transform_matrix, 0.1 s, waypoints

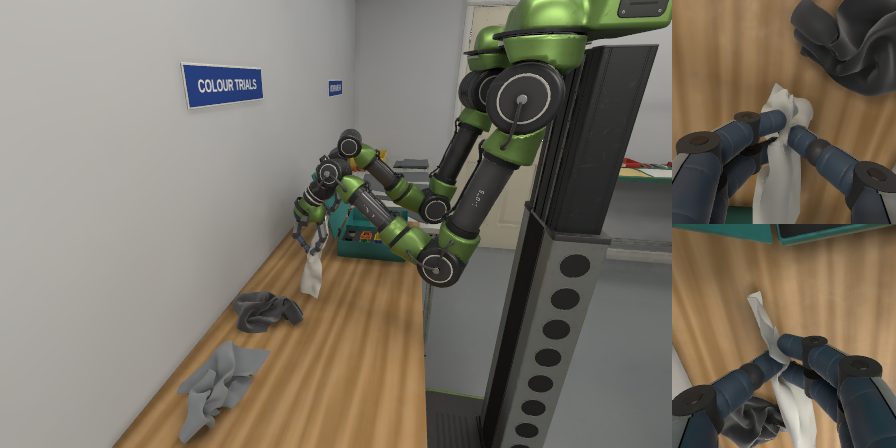R 537 -130 1088, 0 -1 -100, -100 7 0, 0, tips 0 -9 145, 12 4 147, -12 4 147. L 539 85 1047, 0 0 -100, 100 0 0, 0, tips 0 11 145, 12 -7 146, -12 -6 147. Base. Camera 276 944 1494, 20 -90 -38, -98 -21 0
right matrix: -0.069 -0.998 0.001 0.537 -0.998 0.069 -0.005 -0.130 0.005 -0.001 -1.000 1.088; gripper: 0.000; thumb: 0.000 -0.009 0.145; index: 0.012 0.004 0.147; middle: -0.012 0.004 0.147
left matrix: -0.004 1.000 -0.001 0.539 1.000 0.004 -0.004 0.085 -0.004 -0.001 -1.000 1.047; gripper: 0.000; thumb: 0.000 0.011 0.145; index: 0.012 -0.007 0.146; middle: -0.012 -0.006 0.147
base: 0.000 0.000 0.000

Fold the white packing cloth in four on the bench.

right matrix: -0.060 -0.998 0.002 0.520 -0.998 0.060 0.005 -0.134 -0.005 -0.002 -1.000 1.046; thumb: 0.000 0.012 0.134; index: 0.012 -0.013 0.138; middle: -0.012 -0.012 0.138
left matrix: -0.005 1.000 0.001 0.530 1.000 0.005 -0.001 0.083 -0.001 0.001 -1.000 1.005; thumb: 0.000 -0.011 0.134; index: 0.012 0.008 0.139; middle: -0.012 0.012 0.138
